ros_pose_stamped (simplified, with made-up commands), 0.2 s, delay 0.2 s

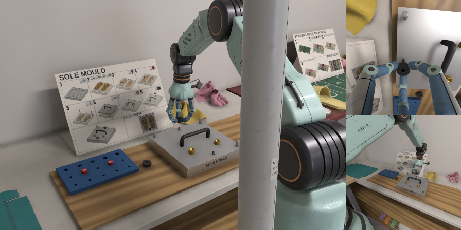R 586 -147 104, 0 0 -100, -90 45 0, 25, tips 0 -21 146, 17 10 146, -18 10 146. Base. Camera -297 527 657, 73 -53 -44, -58 -82 3
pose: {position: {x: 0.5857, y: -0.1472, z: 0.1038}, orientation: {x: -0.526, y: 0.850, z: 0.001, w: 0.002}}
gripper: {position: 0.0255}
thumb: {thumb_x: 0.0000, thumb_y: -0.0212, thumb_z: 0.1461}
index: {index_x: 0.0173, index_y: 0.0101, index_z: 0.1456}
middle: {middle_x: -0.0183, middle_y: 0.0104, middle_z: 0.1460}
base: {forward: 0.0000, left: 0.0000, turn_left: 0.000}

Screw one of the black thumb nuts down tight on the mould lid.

pose: {position: {x: 0.5854, y: -0.1477, z: 0.1000}, orientation: {x: -0.528, y: 0.849, z: -0.001, w: 0.004}}
gripper: {position: 0.0108}
thumb: {thumb_x: 0.0000, thumb_y: -0.0087, thumb_z: 0.1406}
index: {index_x: 0.0027, index_y: 0.0025, index_z: 0.1386}
middle: {middle_x: -0.0032, middle_y: 0.0005, middle_z: 0.1379}
base: {forward: -0.0001, left: -0.0002, turn_left: 0.000}
